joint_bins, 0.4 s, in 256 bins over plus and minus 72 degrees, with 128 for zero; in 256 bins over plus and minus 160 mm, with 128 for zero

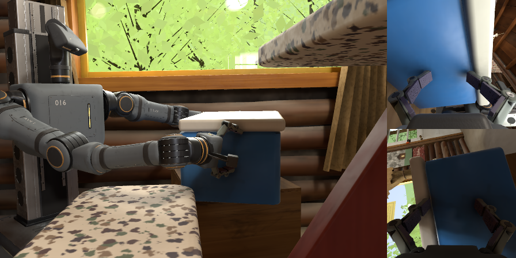R joints 61 -19 37 72 -75 -158, 644 200 553, 1 99 -11, -20 -10 -97, 105. L joints 3 78 48 163 -106 -22, 422 533 557, 41 -91 -6, -20 -16 97, 102. Torso joints 151. Camera 1154 -508 696, -68 72 -10, 73 68 -2

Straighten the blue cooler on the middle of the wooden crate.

128 128 127 128 128 127 254 131 126 127 125 127 129 244 119
